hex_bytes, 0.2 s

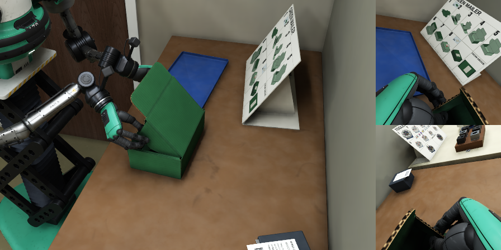R -123 747 859, 84 54 4, -8 21 -97, 8, tips 15 35 124, 16 58 127, 4 58 126, -12 56 121, -27 54 110. L -54 745 1070, 65 55 -52, -50 -20 -84, 9, tips 16 -35 124, 24 -58 125, 8 -59 126, -10 -43 56, -22 -42 51. Base. Camera 1656, 0 64 77, 100 0 0

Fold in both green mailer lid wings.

84C7EB6E17DC7A579CB5D7FF7BF80383A86C7E180083B8007FF83380080685C7F88498156E38317A3869B0B7F383E80180277E7F57F77957F680180481F80080D833800800800
